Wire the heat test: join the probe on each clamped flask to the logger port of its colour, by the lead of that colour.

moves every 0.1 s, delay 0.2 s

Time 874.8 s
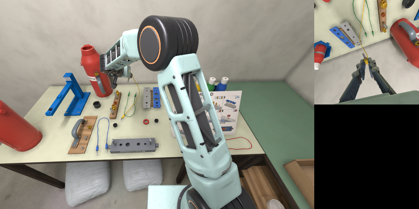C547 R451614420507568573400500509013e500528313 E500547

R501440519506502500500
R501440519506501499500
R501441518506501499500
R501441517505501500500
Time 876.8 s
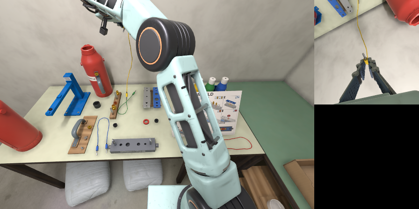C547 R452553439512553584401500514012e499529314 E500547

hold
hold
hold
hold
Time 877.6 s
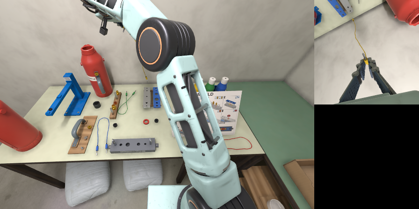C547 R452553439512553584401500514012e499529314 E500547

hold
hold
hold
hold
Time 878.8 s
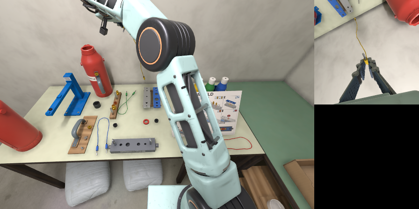C547 R452553439512553584401500514012e499529314 E500547

hold
hold
hold
hold
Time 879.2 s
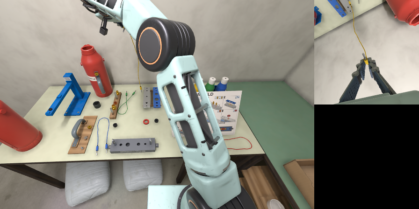C547 R452553439512553584401500514012e499529314 E500547

hold
hold
hold
hold
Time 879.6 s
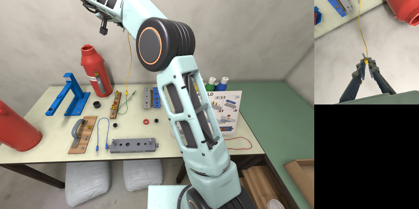C547 R452553439512553584401500514012e500529314 E500547

hold
hold
hold
hold
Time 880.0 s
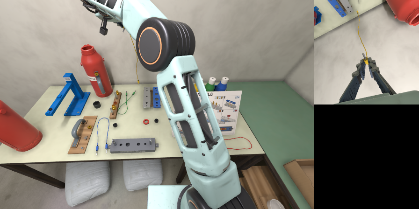C547 R452553439512553584401500514012e499529314 E500547

hold
hold
hold
hold
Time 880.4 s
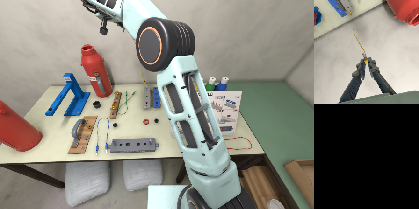C547 R452553439512553584401500514012e499529314 E500547

hold
hold
hold
hold
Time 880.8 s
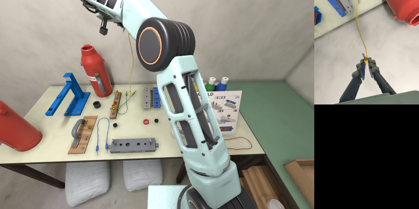C547 R452553439512553584401500514012e500529314 E500547

hold
hold
hold
hold
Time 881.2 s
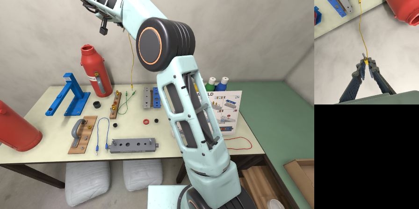C547 R452553439512553584401500514012e500529314 E500547

hold
hold
hold
hold
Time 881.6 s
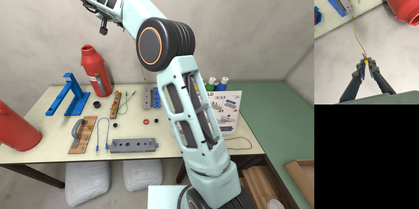C547 R452553439512553584401500514012e499529314 E500547

hold
hold
hold
hold
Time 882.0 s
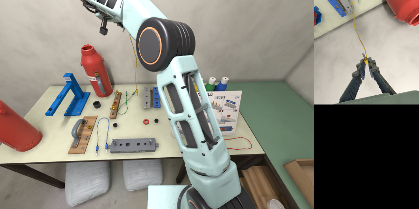C547 R452553439512553584401500514012e499529314 E500547

hold
hold
hold
hold
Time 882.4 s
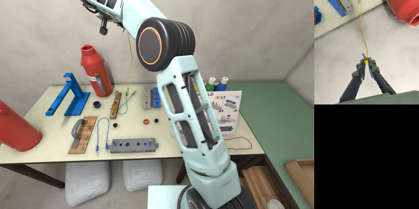C547 R452553439512553584401500514012e500529314 E500547

hold
hold
hold
hold
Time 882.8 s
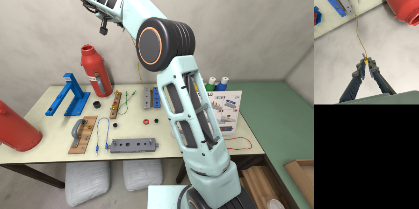C547 R452553439512553584401500514012e499529314 E500547

hold
hold
hold
hold
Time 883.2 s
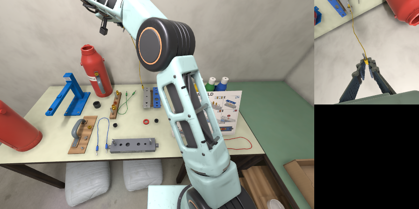C547 R452553439512553584401500514013e499529314 E500547

hold
hold
hold
hold
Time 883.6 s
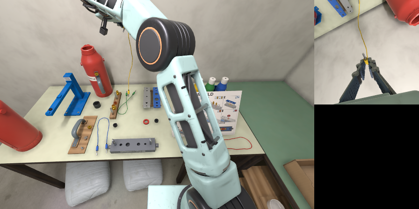C547 R452553439512553584401500514013e500529314 E500547

hold
hold
hold
hold
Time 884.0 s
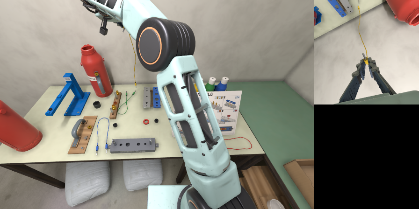C547 R452553439512553584401500514013e499529314 E500547

hold
hold
hold
hold
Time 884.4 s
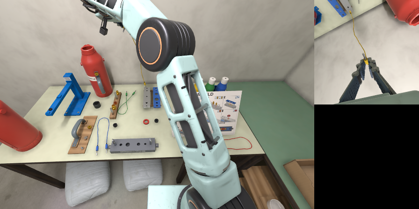C547 R452553439512553584401500514013e499529314 E500547

hold
hold
hold
hold
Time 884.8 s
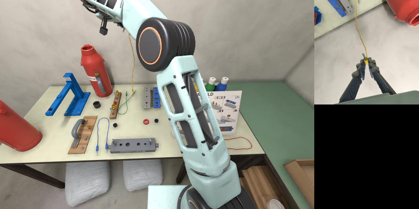C547 R452553439512553584401500514013e500529314 E500547

hold
hold
hold
hold
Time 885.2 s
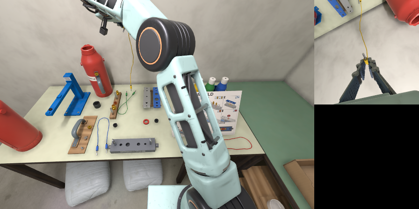C547 R452553439512553584401500514013e500529314 E500547

hold
hold
hold
hold
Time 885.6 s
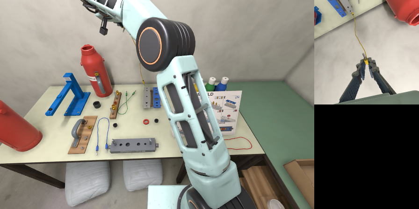C547 R452553439512553584401500514013e499529314 E500547

hold
hold
hold
hold
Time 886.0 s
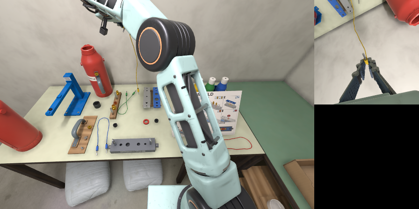C547 R452553439512553584401500514013e499529314 E500547

hold
hold
hold
hold
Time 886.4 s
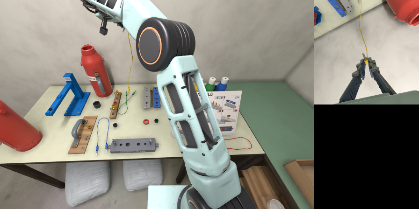C547 R452553439512553584401500514013e500529314 E500547

hold
hold
hold
hold
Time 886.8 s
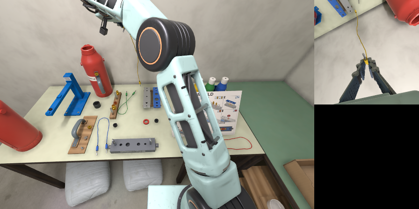C547 R452553439512553584401500514013e499529314 E500547

hold
hold
hold
hold
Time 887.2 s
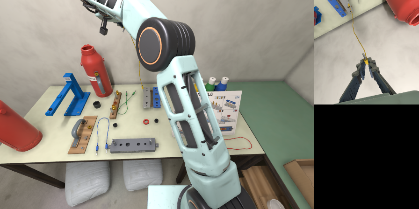C547 R452553439512553584401500514013e499529314 E500547

hold
hold
hold
hold
